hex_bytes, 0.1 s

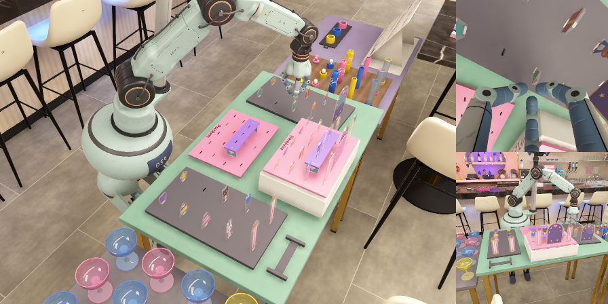R 264 920 1286, -1 100 -1, 82 0 -57, 14, tips 0 -16 145, 13 7 144, -12 7 144. Base. Camera 1019, 1 69 72, 100 -1 0

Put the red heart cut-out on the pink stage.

8C282280A80280881ED35800800800800800800800800800800800800
